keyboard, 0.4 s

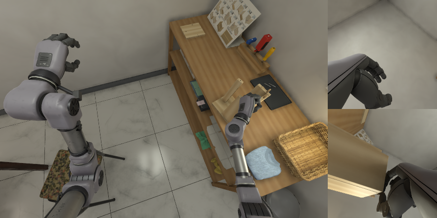R 465 617 325, 95 6 30, -27 -27 92, 0, tips 15 38 108, 22 54 109, 5 45 65, -12 42 57, -28 40 52. L -294 359 361, -4 67 74, -9 73 -67, 36, tips 15 -21 124, 23 -73 125, 5 -72 125, -13 -73 122, -33 -73 109. Base. Head 0 66. Camera 1675, 0 91 41, 100 0 0

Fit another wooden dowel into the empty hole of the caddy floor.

R> f1
